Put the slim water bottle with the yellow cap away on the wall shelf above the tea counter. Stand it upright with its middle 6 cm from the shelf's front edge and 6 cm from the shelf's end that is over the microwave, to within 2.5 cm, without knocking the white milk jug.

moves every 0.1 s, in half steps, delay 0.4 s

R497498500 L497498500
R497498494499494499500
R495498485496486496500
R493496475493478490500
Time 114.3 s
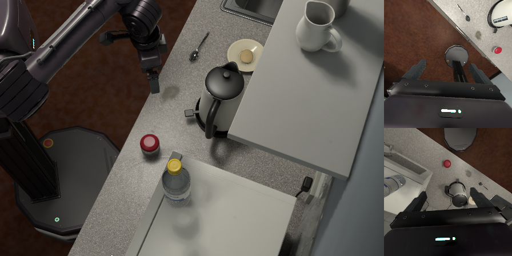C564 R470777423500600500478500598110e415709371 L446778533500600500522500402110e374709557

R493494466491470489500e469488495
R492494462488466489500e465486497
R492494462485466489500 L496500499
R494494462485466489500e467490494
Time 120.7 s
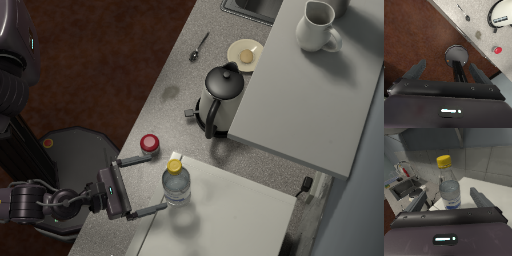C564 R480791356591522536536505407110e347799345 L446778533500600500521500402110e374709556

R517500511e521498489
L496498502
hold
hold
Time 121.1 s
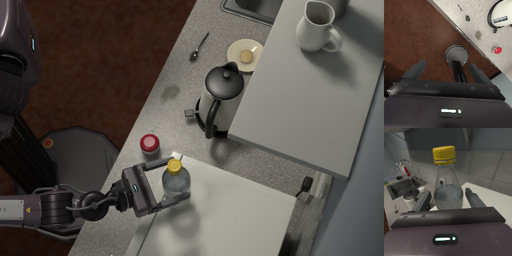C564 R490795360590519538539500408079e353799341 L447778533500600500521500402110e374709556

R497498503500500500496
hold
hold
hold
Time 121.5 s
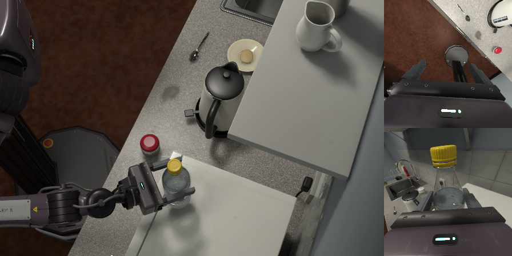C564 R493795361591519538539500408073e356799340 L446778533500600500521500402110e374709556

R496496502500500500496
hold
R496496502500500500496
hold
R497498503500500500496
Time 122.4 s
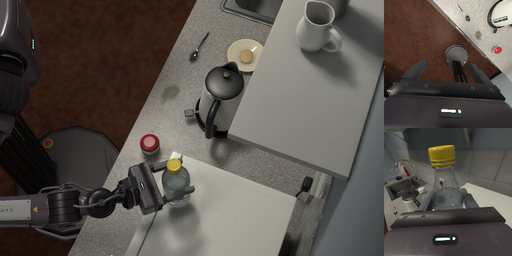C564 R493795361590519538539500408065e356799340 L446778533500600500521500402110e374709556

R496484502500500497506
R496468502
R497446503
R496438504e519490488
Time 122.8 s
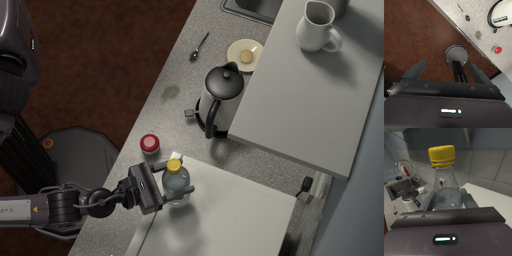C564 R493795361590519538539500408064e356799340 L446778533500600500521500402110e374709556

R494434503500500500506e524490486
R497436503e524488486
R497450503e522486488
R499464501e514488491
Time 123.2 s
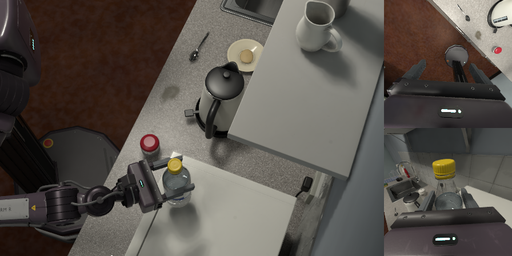C564 R493789361591518538539500408065e357798339 L446778533500600500521500402110e374709556

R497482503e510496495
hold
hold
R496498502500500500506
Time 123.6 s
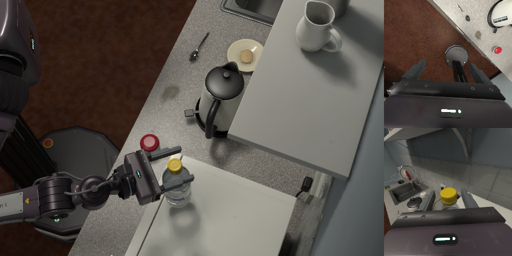C564 R493775362591519538539500408064e362795336 L446778533500600500521500402110e374709556

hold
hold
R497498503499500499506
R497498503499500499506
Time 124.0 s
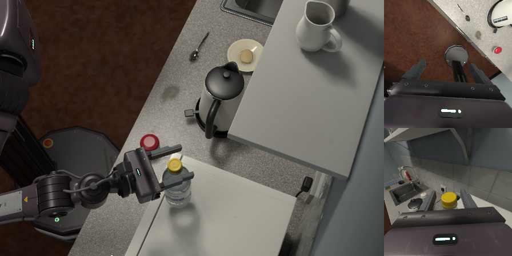C564 R493774362591518538539500408061e362795336 L446778533500600500521500402110e374709556

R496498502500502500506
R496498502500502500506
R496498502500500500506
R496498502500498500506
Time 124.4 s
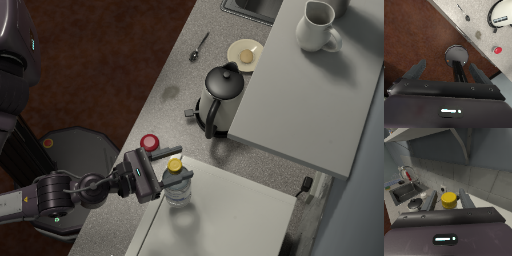C564 R493774362591518538539500408054e362795336 L446778533500600500521500402110e374709556

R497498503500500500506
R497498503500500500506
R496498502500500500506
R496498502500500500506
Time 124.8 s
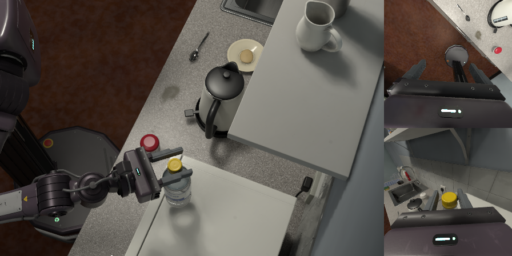C564 R493774362591518537538500408046e362795336 L446778533500600500521500402110e374709556

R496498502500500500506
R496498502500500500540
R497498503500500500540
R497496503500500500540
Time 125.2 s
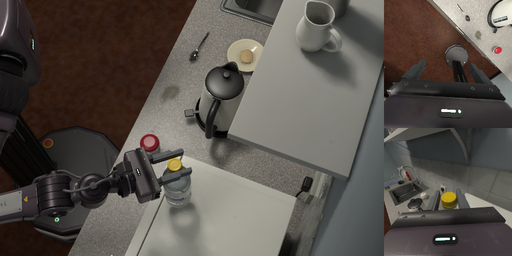C564 R493774362591518538538500408039e362795336 L446778533500600500521500402110e374709556

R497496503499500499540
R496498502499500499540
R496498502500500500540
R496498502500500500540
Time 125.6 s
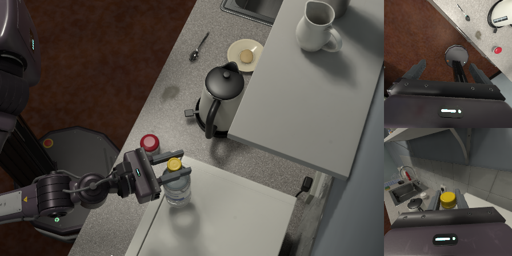C564 R493774362591519538538500408035e362795336 L446778533500600500521500402110e374709556

R496498502500500500529
hold
hold
hold
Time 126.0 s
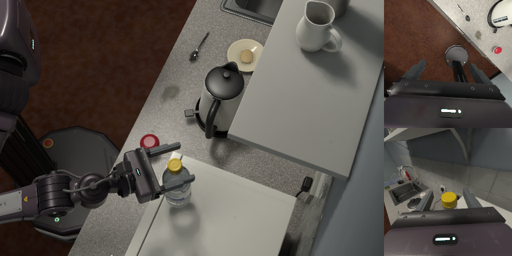C564 R493774362591519538538500408081e362795336 L446778533500600500521500402110e374709556

hold
R497516503
R496536502500500500493
R497556500e485512510
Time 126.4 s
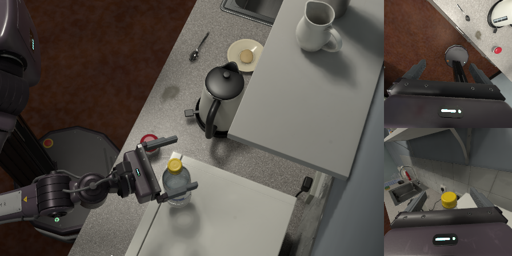C564 R493774362591519538538500408110e362795336 L446778533500600500521500402110e374709556

R497566500500500500476e482518513
R496562502e483514512
R496550502500500500463e489508509
R497534503
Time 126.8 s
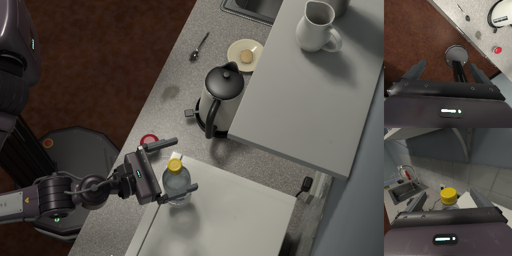C564 R493780362591519538539500408110e359796338 L446778533500600500521500402110e374709556

R497520503
R496510502
hold
hold
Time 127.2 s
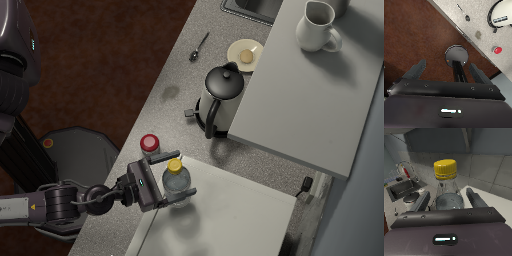C564 R493793362591519538538500408077e356799340 L446778533500600500521500402110e374709556

hold
R497496503500500500496
hold
hold
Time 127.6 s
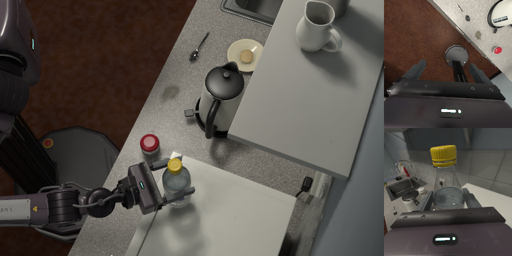C564 R493795362591519538538500408073e355799340 L446778533500600500521500402110e374709556

hold
R497498503500500500496
hold
R496498502500500500496
hold
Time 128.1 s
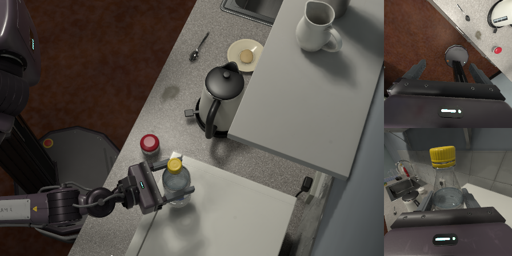C564 R493795362591519538538500408069e356799340 L446778533500600500521500402110e374709556

R497498503500500500496
hold
R497498503500500500496
hold
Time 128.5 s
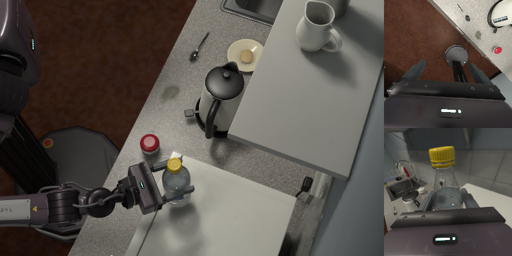C564 R493795362591519538538500408065e356799340 L446778533500600500521500402110e374709556

hold
R496486502499500499506
R494472503
R496448504e515498492
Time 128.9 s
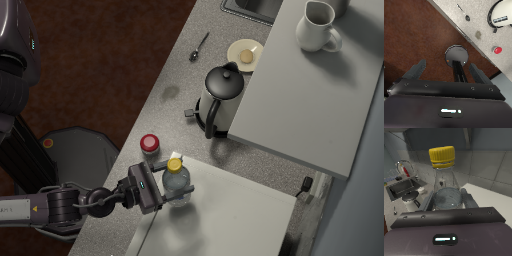C564 R493795362591519538538500408064e356799340 L446778533500600500521500402110e374709556

R494432503
R496426502
R496432504
R497446503
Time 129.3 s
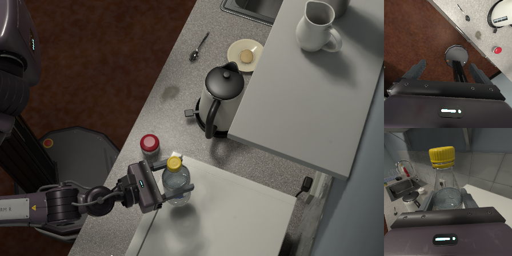C564 R493790362591519538538500408063e357798339 L447778532500600500521500402110e374709556

R497462503e515494492
R497480503e511502497
hold
hold
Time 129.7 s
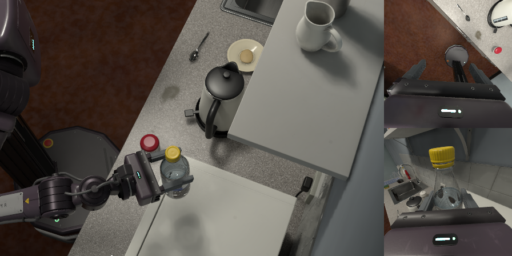C564 R493777362591519538538500408063e360795337 L446778533500600500521500402110e374709556

hold
R496476504
R496454507
R499434513
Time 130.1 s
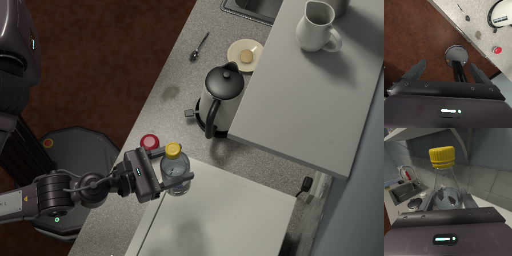C564 R493774362591519538538500408063e362795336 L446778532500600500521500402110e374709556

R501418517501502499500e545476482
R501402520e559472481
R501394523
R502390521499502499500
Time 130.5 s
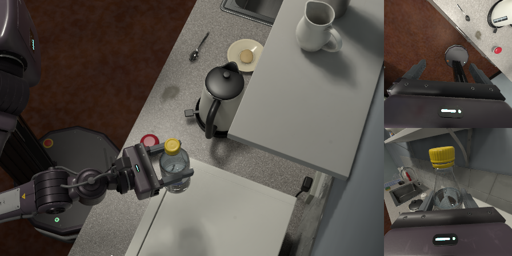C564 R493766363591519538538500408063e365792334 L446778532500600500521500402110e374709556

R502390518
R505388515501502499500
R506388514501504499500
R508390515
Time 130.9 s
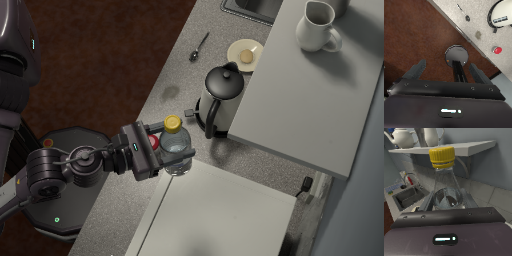C564 R494747367591519537538500407063e375786331 L447778533500600500522500402110e374709557

R512390517
R520392516500504500500
R526394516e576418536
R536398514500504497500e561416540
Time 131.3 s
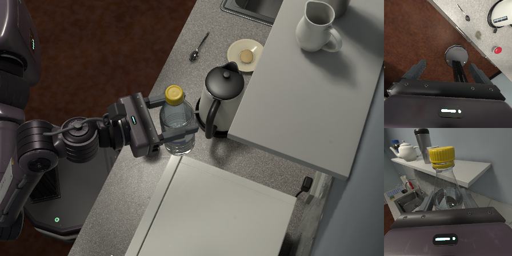C564 R496724369592519535535500407063e391773329 L446778532500600500521500402110e374709557

R544402511500506497500e548416545
R558422508e540422548
R571436503500504500500e531432551
R583462496501506499500
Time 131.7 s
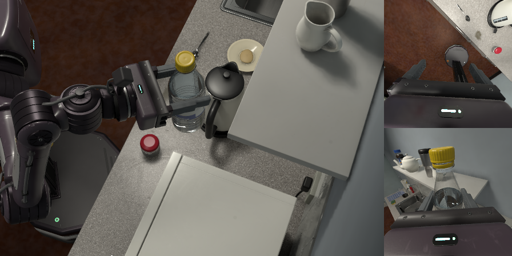C564 R502701372592519533534500406063e409756335 L447778533500600500521500402110e374709557

R589484490
R587508486
R574522485499502499500
R553530487
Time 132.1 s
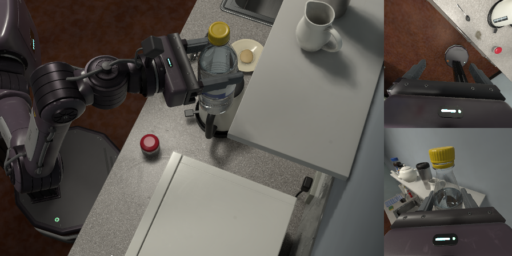C564 R517685373593519531531500405063e418738345 L446778533500600500521500402110e374709557

R534530490
R517526494
R504520498
R499516501
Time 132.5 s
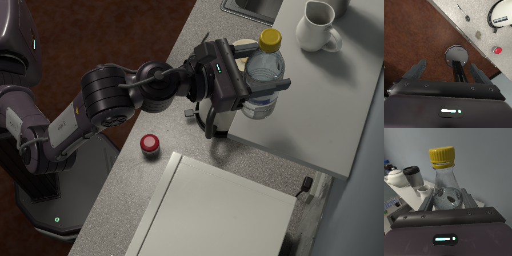C564 R536688370594519529529500404063e425733353 L447778533500600500521500402110e374709557

R499512501
hold
hold
hold
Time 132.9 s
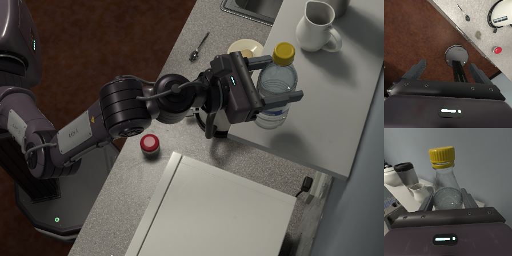C564 R540694368594518529529500404063e426737352 L446778532500600500521500402110e374709557

hold
R497506503501500501533
hold
hold
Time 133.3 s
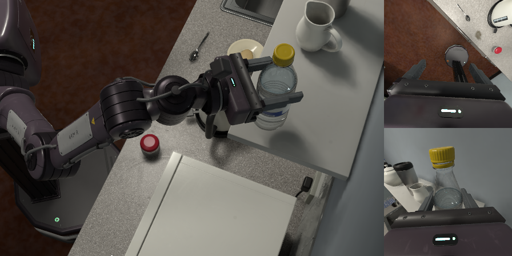C564 R540695369594518529529499404063e426738351 L446778533500600500522500402110e374709557

hold
R496500502
hold
hold
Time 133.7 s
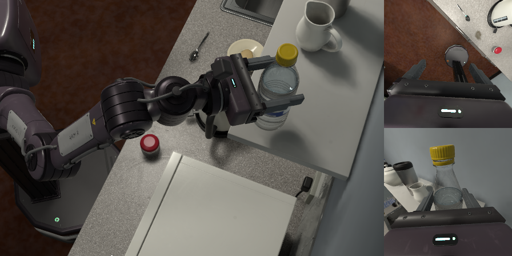C564 R541696368594518529529500404077e426738351 L446778532500600500521500402110e374709557

hold
hold
hold
R480496498
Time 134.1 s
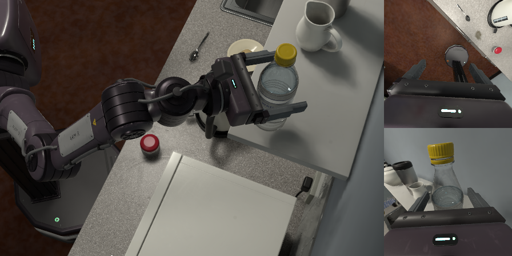C564 R541696368594518529529500404096e426739351 L446778533500600500521500402110e374709557

R460496493
R440496485
R423494480
R411494475
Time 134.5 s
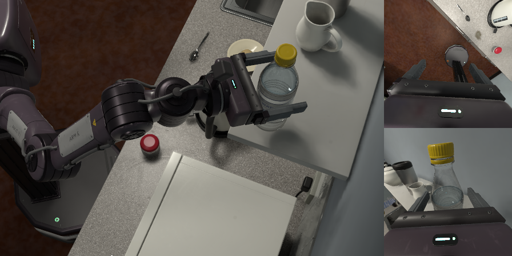C564 R540696368594518529529500404096e426739350 L446778533500600500521500402110e374709557

R409494475
R413494479
R422494481
R437496485
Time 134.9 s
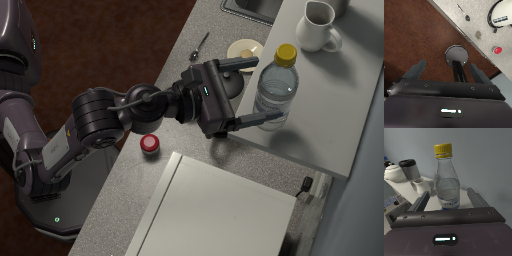C564 R524695363594518529529500404096e419744343 L446778532500600500521500402110e374709557

R454498490
R474498495
R490498502
hold
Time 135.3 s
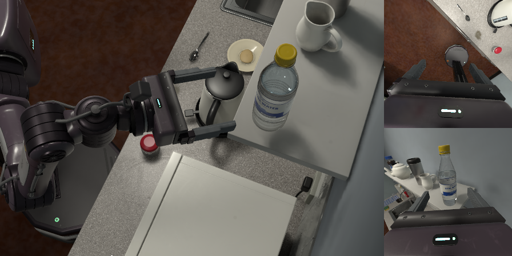C564 R508695358594518529529500404096e413748338 L446778533500600500521500402110e374709556

hold
hold
hold
hold
